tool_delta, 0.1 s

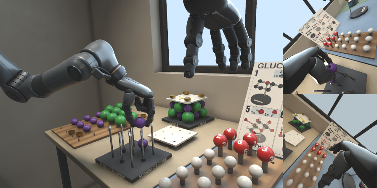R 127 37 380, 0 100 0, 80 0 60, 96, tips 17 -13 122, 29 106 123, 6 107 125, -18 107 121. L -15 195 551, 0 100 -1, -100 -1 -9, 14, tips 17 -23 123, 25 -62 125, 6 -45 64, -14 -42 57. Base. Camera 329, -2 20 98, 100 8 0

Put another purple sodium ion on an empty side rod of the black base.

R500500500 L500500505500500500486t504484496i499516495m500500500r500501501 B500500500
